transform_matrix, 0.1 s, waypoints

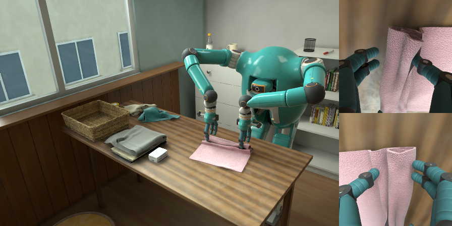R 464 -138 807, -1 -1 -100, -98 -19 1, 55, tips 0 -37 145, 12 36 147, -12 35 147. L 427 51 806, -2 0 -100, 98 19 -2, 55, tips 0 36 145, 12 -36 147, -12 -36 147. Base. Camera 1603 653 1557, -66 -64 -40, -67 74 -6
right matrix: 0.189 -0.982 -0.012 0.464 -0.982 -0.189 -0.014 -0.138 0.012 0.014 -1.000 0.807; gripper: 0.055; thumb: 0.000 -0.037 0.145; index: 0.012 0.036 0.147; middle: -0.012 0.035 0.147
left matrix: -0.186 0.982 -0.022 0.427 0.982 0.186 -0.005 0.051 -0.001 -0.023 -1.000 0.806; gripper: 0.055; thumb: 0.000 0.036 0.145; index: 0.012 -0.036 0.147; middle: -0.012 -0.036 0.147
base: 0.000 0.000 0.000

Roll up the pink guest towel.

right matrix: 0.189 -0.982 0.000 0.448 -0.982 -0.189 -0.004 -0.141 0.004 0.000 -1.000 0.820; middle: -0.012 0.036 0.147
left matrix: -0.186 0.983 -0.010 0.412 0.983 0.186 0.000 0.048 0.002 -0.010 -1.000 0.819; thumb: 0.000 0.037 0.145
base: -0.001 0.000 0.000
